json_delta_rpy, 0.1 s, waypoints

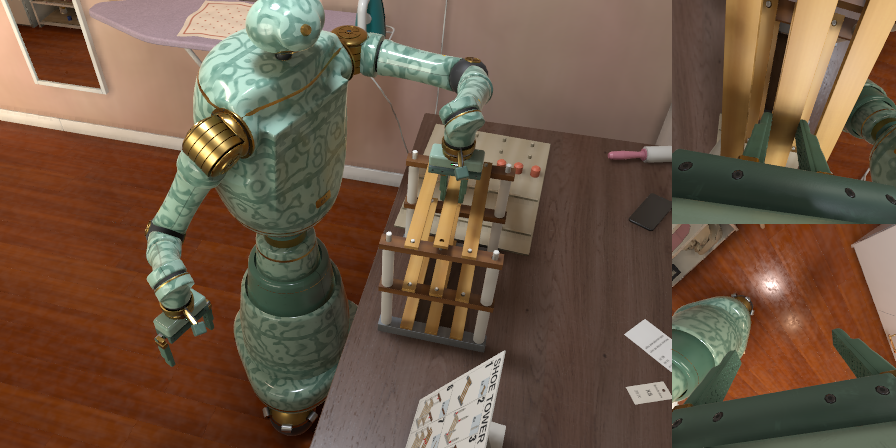R 139 -479 120, 0 0 -100, 0 -100 0, 110. L 478 56 340, 0 0 -100, -93 -36 0, 29. Base. Camera 942 -946 1305, -45 56 -70, 80 60 -3

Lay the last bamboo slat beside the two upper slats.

{"right": {"position": {"x": -0.5, "y": 0.1, "z": 0.1}}, "left": {"position": {"x": -0.3, "y": -0.1, "z": -10.1}, "rotation": {"roll": -0.3, "pitch": -0.1, "yaw": 0.0}, "grip": 0.00}, "base": {"forward": -0.2, "left": 0.4, "turn_left": 0.0}}
